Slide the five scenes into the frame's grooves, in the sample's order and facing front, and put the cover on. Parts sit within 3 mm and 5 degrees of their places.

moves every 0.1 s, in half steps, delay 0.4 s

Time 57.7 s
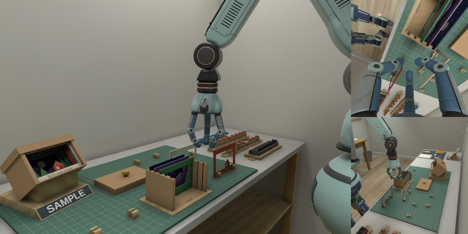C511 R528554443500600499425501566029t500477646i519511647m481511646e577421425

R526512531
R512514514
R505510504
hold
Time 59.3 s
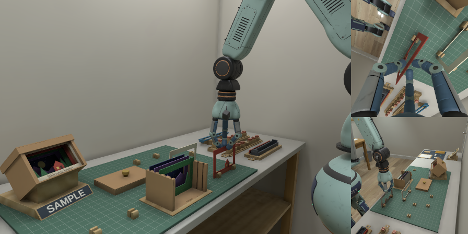C511 R543562461500600499424501565013t500485646i511506647m487508647e577424435

Rt500499500i501500500m505497500
Rm505497500
Rt500505498i492495496m506496496
R500498500t500511495i485492492m511493491
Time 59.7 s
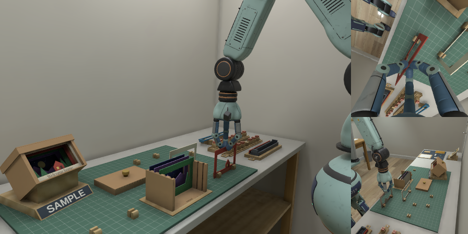C511 R544563461500600499424501565003t500489647i507504647m492505647e577424434

R500486500t500515493i481490488m515491488
R500468500
R497442497
R493422491
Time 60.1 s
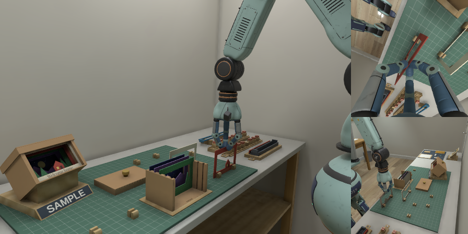C511 R544562461500600499424501565000t500489646i505503647m494503646e577424434

R480416474
R466422457
R451438440501500498500
R443456430
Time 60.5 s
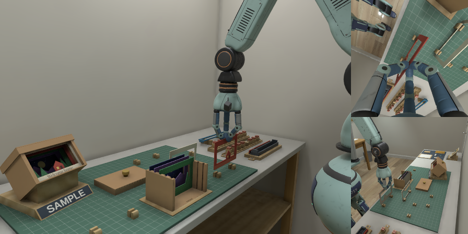C511 R543551460500600500424500565000t500490646i505503646m494503646e585418428

R439476424501500498500
R434486420503500499500
R433496417503498497500
R433500417
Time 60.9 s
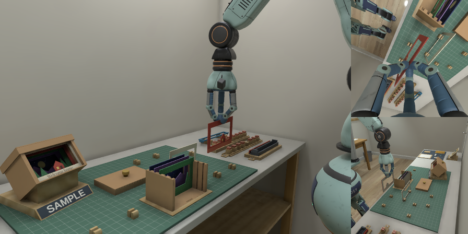C511 R532536445501600501424500565000t500490646i505503646m494503646e590414419

R434502420501500498500
R438502422501500498500
R446504432
R457506447500500500500
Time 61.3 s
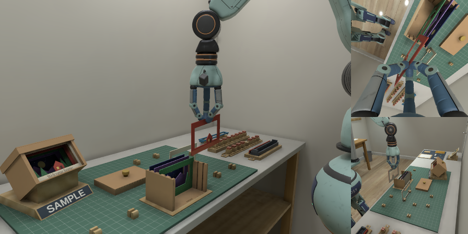C511 R519535429503600503423500564000t500490646i505503646m494503646e583416415

R476512470
R490516487
hold
R500502500
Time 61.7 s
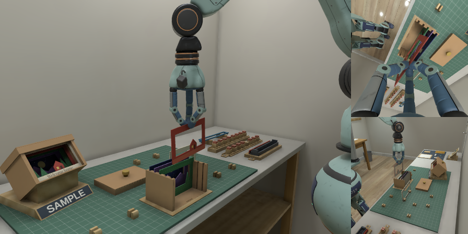C511 R507536414505600505424501564000t500490646i505503646m494503646e574420411

R500500500499500502500
hold
hold
R500506500497498501500
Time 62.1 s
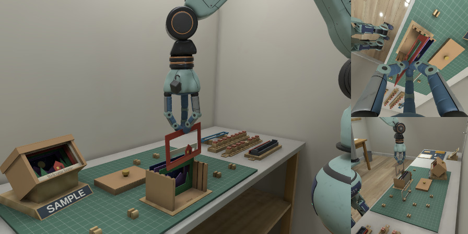C511 R507538413504600504424501564000t500490646i505503646m494503646e572421410

R500510500495498502500
R500512500495500502500
R500512500
R500510500
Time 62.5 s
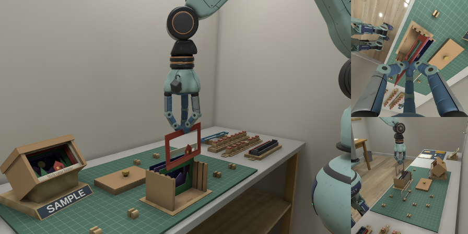C511 R507538413503600503423500564000t500490646i505503646m494503646e572421411

R498510499
R497508497
R496508494
R497510497
